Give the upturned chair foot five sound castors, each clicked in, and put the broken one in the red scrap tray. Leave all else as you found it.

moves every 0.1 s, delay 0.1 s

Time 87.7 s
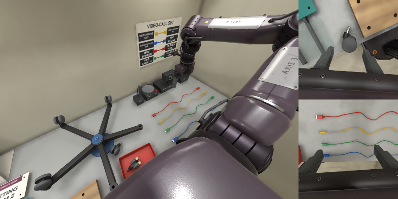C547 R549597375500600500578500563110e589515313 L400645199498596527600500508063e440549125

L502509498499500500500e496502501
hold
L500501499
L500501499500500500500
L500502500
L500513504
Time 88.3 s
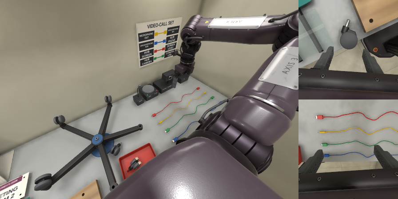C547 R549597375500600500578500563110e589515313 L401649197499597525600499508063e439549125

L500526508501500500500
Re500501500 L500534510e479513505
L500535509501500501500
L500529507
L500521504500500500460e475498508
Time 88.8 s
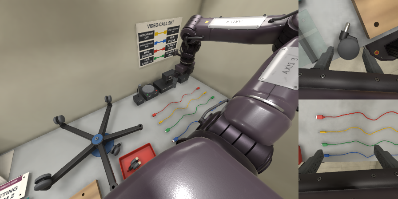C547 R549596374500600500578500563110e589515313 L401663201498597526600500508063e429554128

L500513503500500500460e478493508
L501507501500500500460e486494505
L500503500
L501501500500500500460
L500501500500500500490
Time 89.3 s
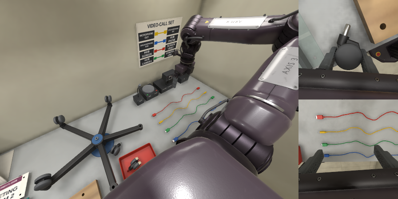C547 R549596374500600500578500563110e589515313 L401669203498597525600500508050e420552132

L500501499500500500490
L500500499501500500490
hold
hold
hold
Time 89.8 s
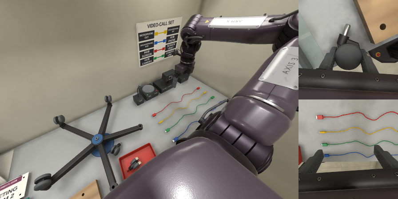C547 R549596375500600500578500563110e589515313 L401669203498597526600500508049e420552131

hold
L501495500499499499500
L502488500498497497500
L503479501497494494500
L506472505495491492500
L511470513494489491500e490503504
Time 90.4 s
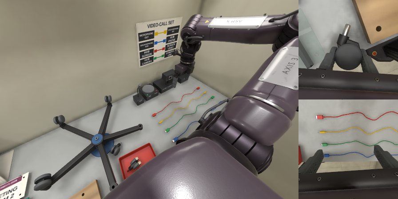C547 R549596375500600500578500563110e589515313 L402663203502597524599495513049e422551131

L516471521493489489500e478508510
L519472525493488488500e469507517
L520473528493487489500e465506522
L521473528493487489500
L521472528493488488500
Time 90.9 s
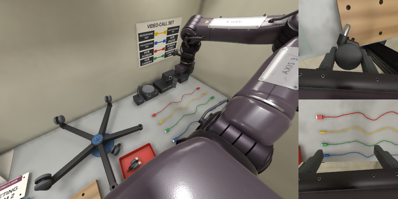C547 R549596374500600500578500563110e589515313 L410647215517598513591479536049e410554138

L521472528493488488500
L521472529493487488500
L521475528493487488500
L521479528493487488500
L521487529494487488500
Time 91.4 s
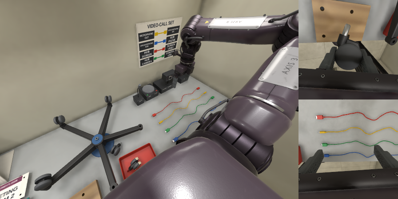C547 R549597374500600500578500563110e589515313 L422631230536593506573468560049e393553154

L521494529494487488500
L521498529494487489500
L521499530494487489500
L521499530493487488500e487500529
L521499529493487488500e489500527
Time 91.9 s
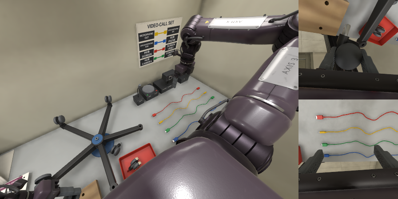C547 R549597374500600500578500563110e589515313 L433627247554584506548463580049e383553171

L520499529494487489500e493501524
L521499529494487489500e494504523
L520499530494487489500e495509522
L520499531494487488500e497510521
L520499530494487488500
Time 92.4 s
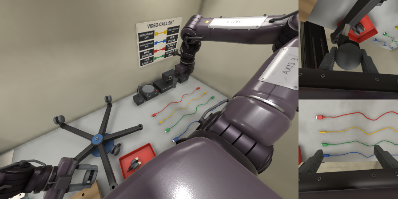C547 R549596374500600500578500563110e589515313 L445626264570571510519468593049e379554186

L519499530494487489500
L519499531494487489500
L519499531494487489500
L519498531494487489500
L519498531494486488500
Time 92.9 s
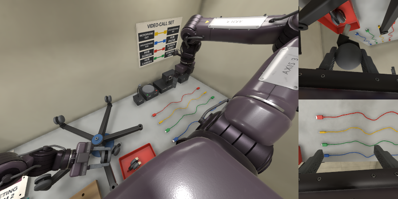C547 R549596374500600500578500563110e589515313 L456625281580556520490480597049e378562198

L519499531494486488500
L518500531494487489500
L520500535494487490500e507519522
L523501539494488490500e509519527
L525501543494488490500e513522531
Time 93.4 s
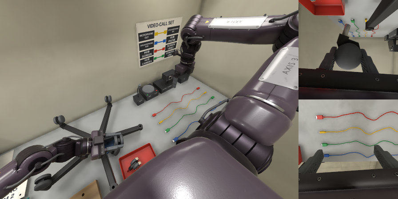C547 R549596374500600500578500563110e589515313 L468624300584542534464498593049e381573208

L526502546494488490500e516524531
L527503546495488490500e520525532
L525504544495488491500
L520507536495489492500
L514511526496491493500
